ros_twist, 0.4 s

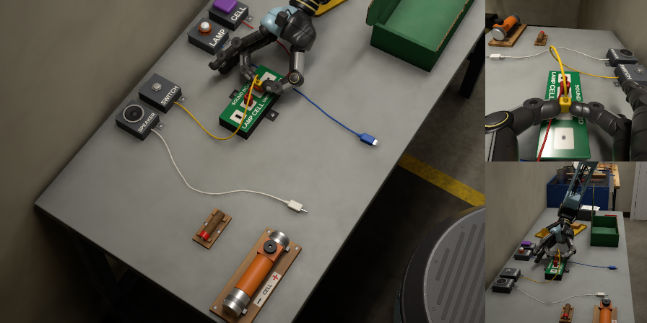R 731 20 53, 18 85 -50, 98 -20 1, 10, tips 0 -19 158, 30 93 177, 0 14 160, -30 93 177. Camera 338 886 1456, 22 -43 -88, -91 -41 -3

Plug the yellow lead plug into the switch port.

twist: {linear: {x: 0.000, y: 0.002, z: -0.007}, angular: {x: 0.00, y: 0.00, z: 0.00}}
gripper: {position: 0.000}
thumb: {thumb_x: 0.000, thumb_y: 0.013, thumb_z: -0.009}
index: {index_x: 0.000, index_y: 0.002, index_z: -0.002}
middle: {middle_x: 0.000, middle_y: -0.018, middle_z: -0.018}
ring: {ring_x: 0.000, ring_y: 0.002, ring_z: -0.002}
